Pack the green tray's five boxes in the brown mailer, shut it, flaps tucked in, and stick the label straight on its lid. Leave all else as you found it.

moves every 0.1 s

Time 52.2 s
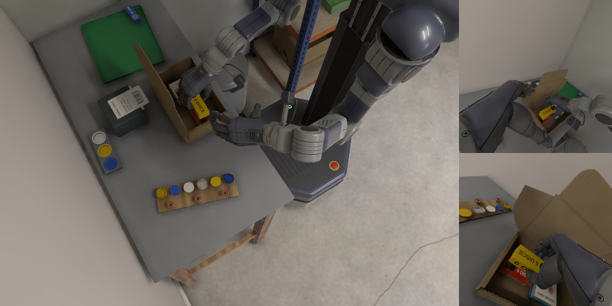C569 R473780399491599495416490448032t515523624i521570625m504570625r488570621l472567609e542760475 L504733367478562575597504525096t515512623i521394624m504394625r487393622l472396602e579759371

R501525500502499499500
R501526500
R501521500
R501515501
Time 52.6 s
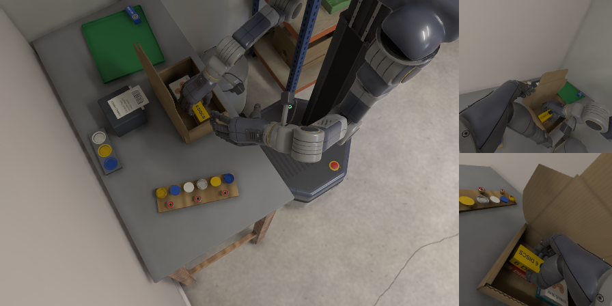C569 R473791399492600497416492447032t515523624i521570625m504570625r488570621l472567609e544759477 L504733367478562575597504525096t515512623i521394624m504394625r487393622l472396602e579759371

R501510501t501509498i500496499r500499500
R501505501t500503500i500499500m500499500
Rt500499500i500501500m500501500r500501500l500501500
Rt500498500i500502500m500502500r500503500l500503500
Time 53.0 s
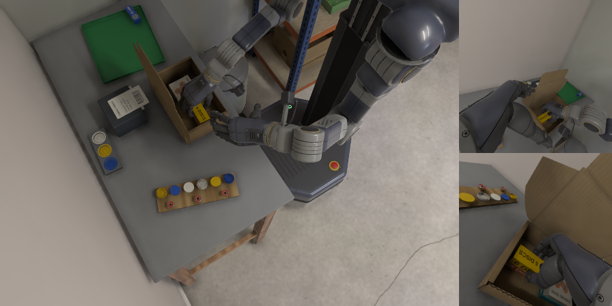C569 R473793399492600496416491447034t516522625i521571625m504571625r488571622l472567609e545759478 L504733367478562575597504525096t515512623i521394624m504394625r487393622l472396602e579759371

Rt500497500i500503500m500504500r500504500l500504500
Rt500496500i500504500m500505500r500505500l500505500
Rt500495500i500505500m500505500r500506500l500511500
Ri500504500m500504500
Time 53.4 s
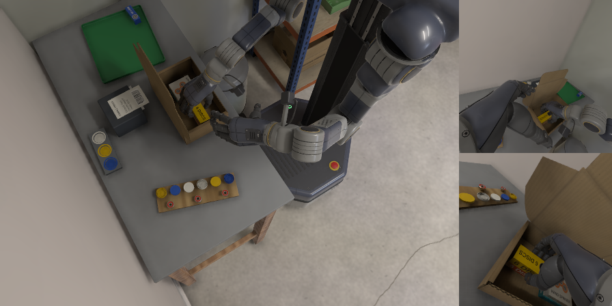C569 R473793399492600496416491447044t515517625i521576625m504576625r488577622l472576610e545759478 L504733367478562575597504525096t515512623i521394624m504394625r487393622l472396602e579759371

hold
hold
Ri500501500
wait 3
R497481507t500503500i500497500m500497500r500497500l500497500
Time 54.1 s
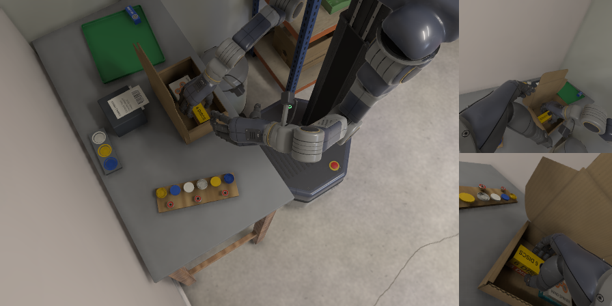C569 R473793399492600496416491447047t515516624i521578625m504578625r488578621l472580609e545759478 L504733367478562575597504525096t515512623i521394624m504394625r487393622l472396602e579759371

R491464515501500501500t500505499i500498500m500499500
R483469527502499501500t500502500i500498500m500498500l500498500
R476483539502499502500t500504500i500499500
R473490545502499502500t499499500i500501500m500501500
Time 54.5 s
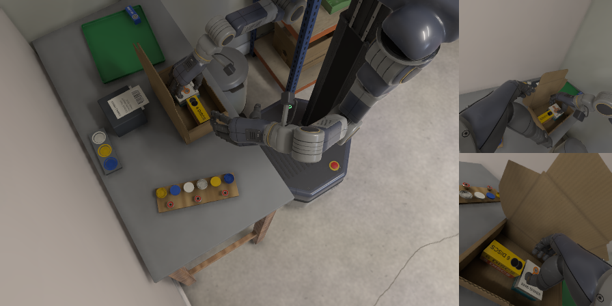C569 R464781413490599499417491446041t516520624i521575625m504576625r488576622l472578609e546759476 L504733367478562575597504525096t515512623i521394624m504394625r487393622l472396602e579759371

R472493546502499502500t500504500i500498500m500499500
R472496546502499502500t500498500i500499500
R473498546503499502500i500499500
R473499546
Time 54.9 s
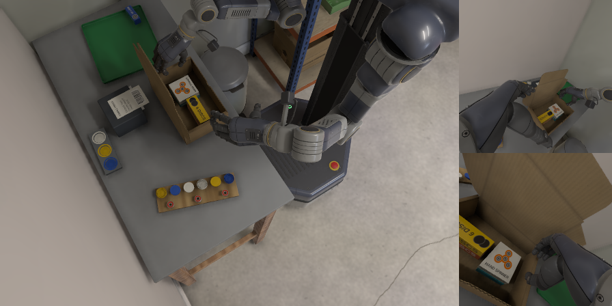C569 R453780430487599502417490444040t515520624i521574625m504575625r488576622l472578609e546760472 L504733367478562575597504525096t515512623i521394624m504394625r487393622l472396602e579759371

R473500546502499502500
R473501546502499502500
R473502546
R473503546502500501500
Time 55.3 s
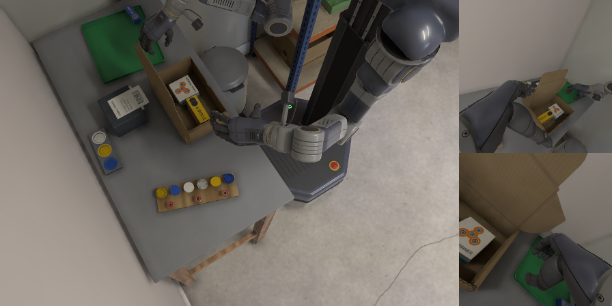C569 R438781453486599503418490443041t515518624i521575625m504575625r488576622l472578609e538761465 L504733367478562575597504525096t515512623i521394624m504394625r487393622l472396602e579759371

R473504546502499502500
R474505546502499502500
R475506546
R474506545502500501500
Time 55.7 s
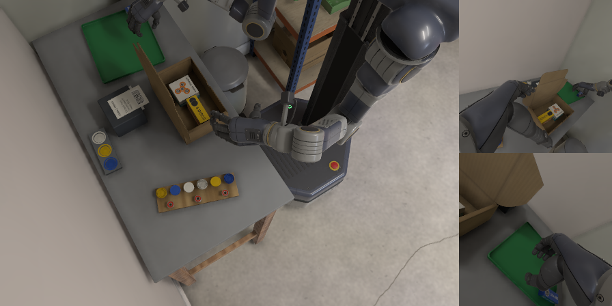C569 R426783473484599505419490442041t515518624i521575625m504575625r488576622l472578609e522759460 L504733367478562575597504525096t515512623i521394624m504394625r487393622l472396602e579759371

R474507546
R475508546502499501500
R475509545502499502500
R475510545
